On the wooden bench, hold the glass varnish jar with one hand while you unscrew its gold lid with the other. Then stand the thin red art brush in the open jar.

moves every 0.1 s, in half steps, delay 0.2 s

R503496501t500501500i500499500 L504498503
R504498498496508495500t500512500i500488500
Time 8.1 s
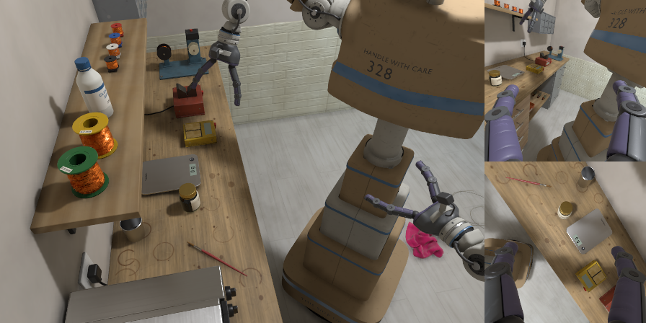C546 R477654469470590468411487544126t500426646i500574647e505577543 L586662383456507590586474544126t500575646i500426647e661629352

R503498496489520487500
R503500492482536477500t500510499i500489499 L503496501
R503500488474552468500t500507499i500490499
R504502485468562462500t500506500i500489500
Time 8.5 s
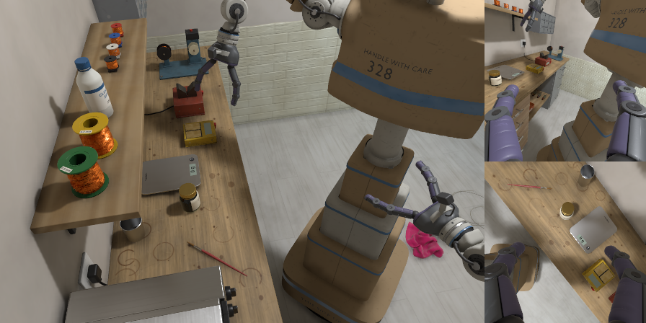C546 R477654468473590466416495554109t500437646i500562647e505578544 L586662383456507590586474544126t500575646i500426647e661629352

R503500483466568457500t500506500i500495500
R505500478467568454500t500506500i500495500
R510500471470564452500t500507500i500496500
R513498458473564449500t500505501i500484500
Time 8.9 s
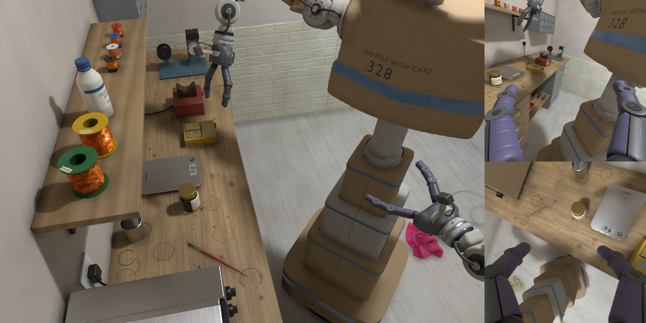C546 R477655464482588456454532583092t500444646i500553647e504585547 L586662383456507590586474544126t500575646i500426647e661629352

R516498450476562445500t500501500i500498500
R519496447478560442500t500501500
R521490443480560441500e469550473
R521488447485554445500e479514475
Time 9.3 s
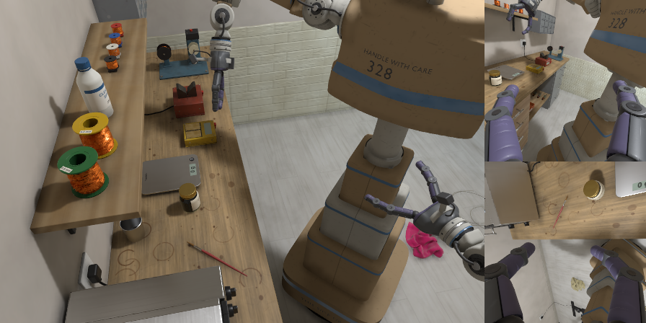C546 R480655453492583445513556582079t500449646i500545647e500593546 L586662383456507590586474544126t500575646i500426647e661629352

R520486455491544453500e489472472
R520482459494534461500e494452470
R523484456496534460500 L505498502
R521486452499544452500
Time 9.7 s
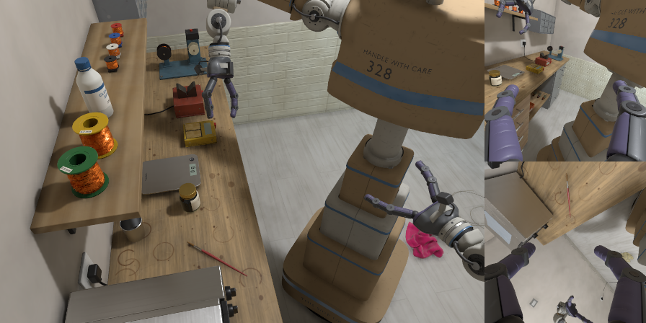C546 R484653442502579438562548563082t500450646i500549647e496595540 L586662383456507590586474544126t500575646i500426647e661629352

R520490450503554443500
R516502459511560441500
R509512473519562444500
R502518486525566446500
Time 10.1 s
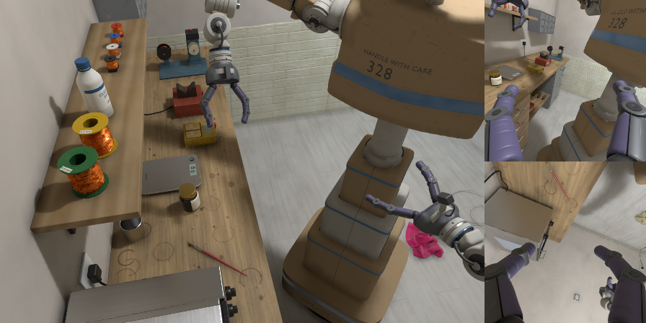C546 R487651432508577437589523540082t500450646i500549647e494585531 L586662383456507590586474544126t500575646i500426647e661629352

R497518490527568449500
R491514495527570456500
R486510498528572462500
R480504501530576465500
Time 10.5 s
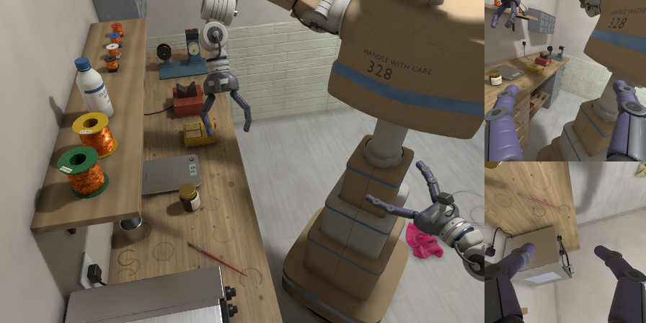C546 R487655428512584447596477486082t500450646i500549647e493580519 L586662383456507590586474544126t500575646i500426647e661629352

R476500505528578471500
R469494510524580477500e500494464
R463486516523580482500
R459480520520582486500
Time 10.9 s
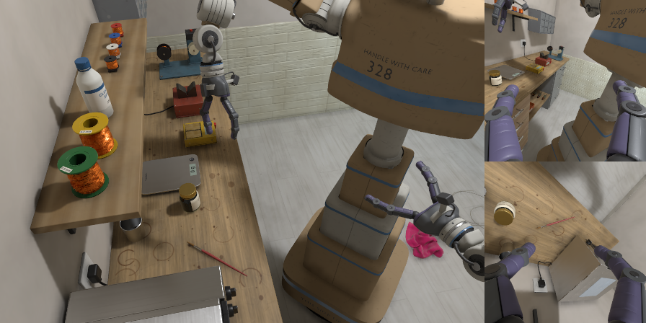C546 R482657428507591460565465432082t500450646i500549647e493576510 L586662383456507590586474544126t500575646i500426647e661629352

R458476523517582489500
R453468527513584494500
R449460532510584497500
R449456533507582501500
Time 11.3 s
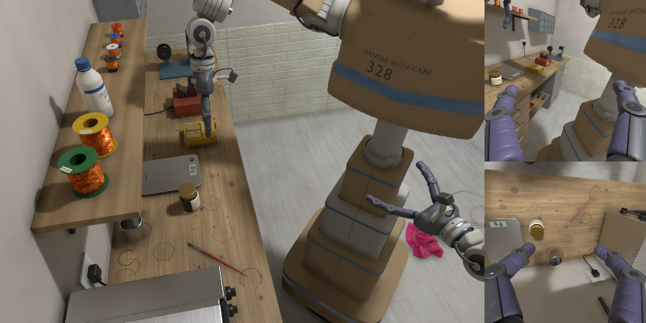C546 R471653433496596472508473404082t500450646i500549647e494573505 L586662383456507590586474544126t500575646i500426647e661629352

R451456532506578504500
R461464525504562505500
R475474517504544503500
R491486509503520501500
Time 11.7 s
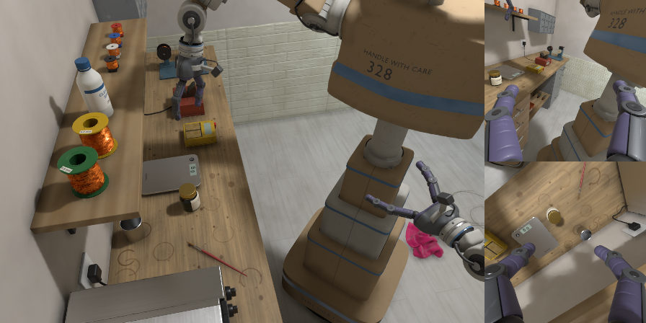C546 R460644440482597483453477415082t500450646i500549647e497569501 L586662383456507590586474544126t500575646i500426647e661629352

hold
R504498503501500502500
hold
hold
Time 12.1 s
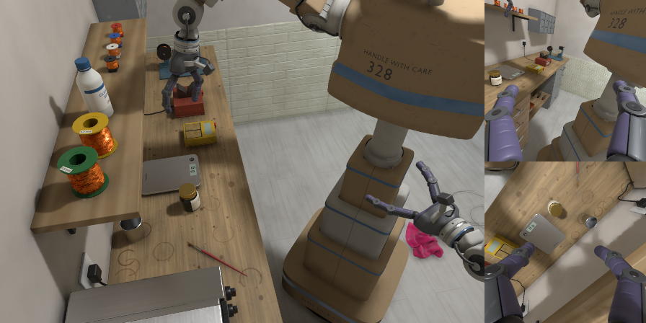C546 R457642442480597487441478422082t500450646i500549647e498567499 L586662383456507590586474544126t500575646i500426647e661629352

hold
hold
R504496503
R506494504
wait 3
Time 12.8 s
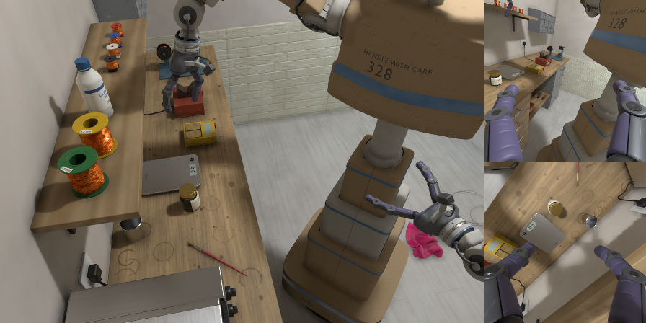C546 R457642442479597488442478422082t500450646i500549647e498567499 L586662383456507590586474544126t500575646i500426647e661629352

hold
R499494507498502501500
R492488520496504502500
R485480534496508500500
R481476547494512501500
